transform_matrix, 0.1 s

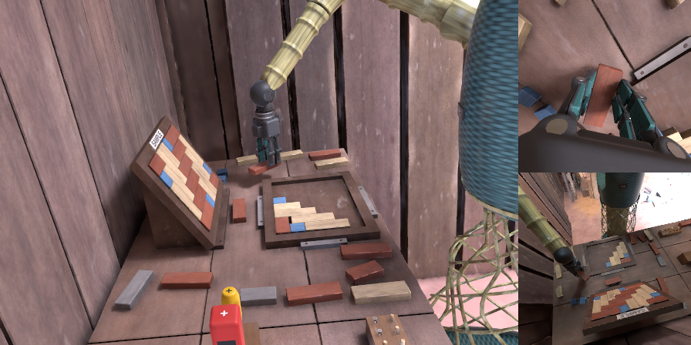R 732 -324 81, 0 0 -100, -78 62 0, 39. Base. Camera 408 970 642, 25 -87 -42, -97 -23 -10
matrix: -0.624 -0.781 -0.005 0.732 -0.781 0.624 -0.002 -0.324 0.005 0.002 -1.000 0.081; gripper: 0.039
base: 0.000 0.000 0.000

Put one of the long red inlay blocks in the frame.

matrix: -0.495 -0.869 -0.005 0.724 -0.869 0.495 0.003 -0.307 0.000 0.005 -1.000 0.082; gripper: 0.000
